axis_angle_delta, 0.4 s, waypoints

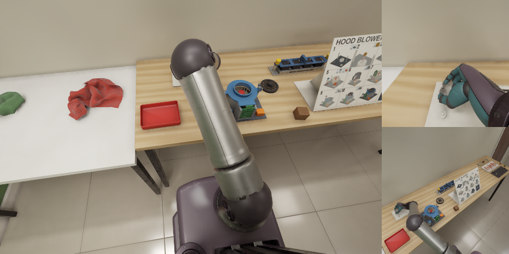R 728 118 33, 11 67 -73, 99 -17 -1, 18, tips 15 24 124, 15 68 125, 6 45 62, -10 43 56, -22 42 51. Base. Camera 11 146 646, 51 -7 -86, -13 -99 0

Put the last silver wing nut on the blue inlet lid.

position: 0.0 0.0 -0.7; rotation: -0.28 -0.96 0.01 0.5; gripper: 0.3; thumb: 0.1 1.1 -0.2; index: 0.1 -1.1 -0.3; middle: 0.0 -0.1 0.1; ring: 0.0 0.0 -0.1; little: 0.1 -0.1 0.1
